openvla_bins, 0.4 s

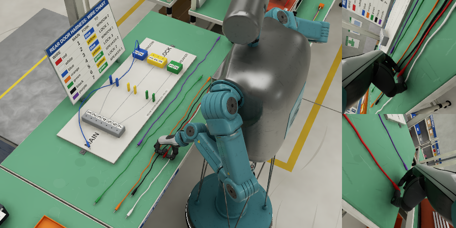R 353 -358 2179, 14 34 93, -88 -39 27, 6, tips 18 32 106, 18 62 108, 6 43 74. L -30 180 1733, -20 83 53, 88 39 -28, 6, tips 18 -32 106, 18 -62 108, 6 -44 74. Base. Camera 1443, -1 -64 -77

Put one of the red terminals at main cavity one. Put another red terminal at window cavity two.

128 130 131 128 128 128 0 128 132 128 129 123 128 128 128 128 128 130 131 128 128 128 0 128 125 128 129 133 128 128 128 128 128 128 128
